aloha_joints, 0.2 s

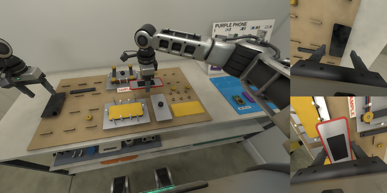R joints 81 23 -82 83 81 -93 -30, 490 -81 119, 0 -1 -100, 100 0 0, 74. L joints 78 55 -79 72 83 -89 17, 516 388 109, 0 0 -100, -1 100 0, 79. Torso joints 366. Base. Head -10 50. Camera 116 -13 475, 63 -11 -77, -17 -99 0
[1.366, 0.956, -1.385, 1.261, 1.457, -1.550, 0.300, 0.72, 1.406, 0.396, -1.435, 1.457, 1.407, -1.627, -0.521, 0.68, 0.366, 0.000, 0.000, 0.000, -0.169, 0.871]

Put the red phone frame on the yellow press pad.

[1.364, 0.956, -1.386, 1.260, 1.457, -1.548, 0.300, 0.72, 1.408, 0.318, -1.453, 1.547, 1.416, -1.637, -0.352, 0.63, 0.367, 0.000, 0.000, 0.000, -0.169, 0.871]
